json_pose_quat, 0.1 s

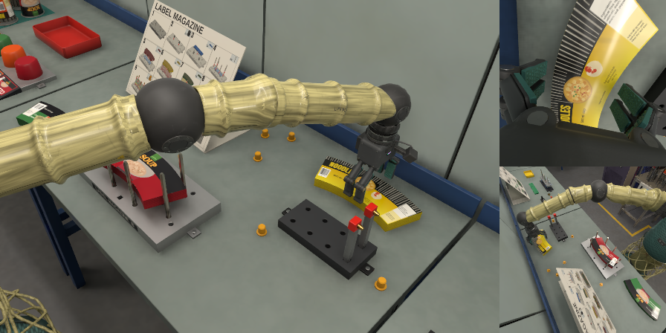R 1025 -422 33, 0 1 -100, -99 -17 0, 112. Base. Camera 341 -927 784, 42 63 -65, 83 -55 1
{"arm": {"position": [1.025, -0.422, 0.033], "rotation": [0.001, -0.765, 0.644, 0.003], "gripper": 0.112}, "base": [0.000, 0.000, 0.000]}

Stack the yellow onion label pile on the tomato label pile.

{"arm": {"position": [1.025, -0.421, 0.015], "rotation": [0.002, -0.765, 0.644, 0.003]}}
